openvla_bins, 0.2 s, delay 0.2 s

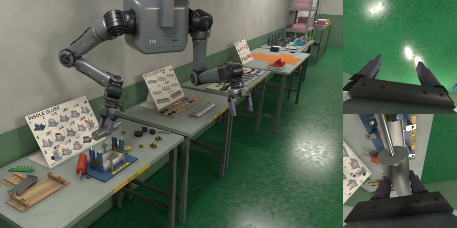R -341 86 1581, -24 97 2, 85 22 -48, 49. L 361 -14 1574, 21 97 11, 89 -24 38, 94. Base. Camera 908, 2 -92 -38

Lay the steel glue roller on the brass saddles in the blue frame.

127 151 141 128 128 128 98 128 128 128 128 128 128 255 128 128 128
